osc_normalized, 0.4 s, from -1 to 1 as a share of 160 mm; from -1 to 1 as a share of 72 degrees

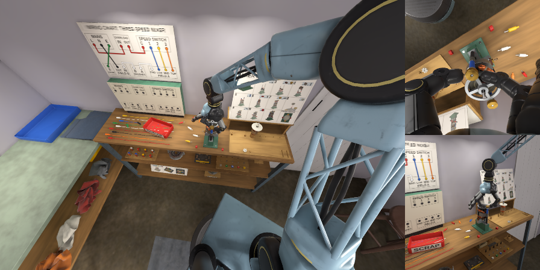R 465 458 187, -1 0 -100, 14 99 -1, 30, tips 0 -28 158, 30 119 162, 0 25 160, -30 120 161. Camera 14 242 805, 50 31 -81, 53 -85 0

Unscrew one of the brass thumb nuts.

[-0.001, -0.002, -0.004, 0.003, -0.001, -0.238, 0.61, 0.000, 0.000, 0.000, 0.000, 0.016, -0.013, 0.000, 0.000, 0.000, 0.000, 0.007, -0.005]
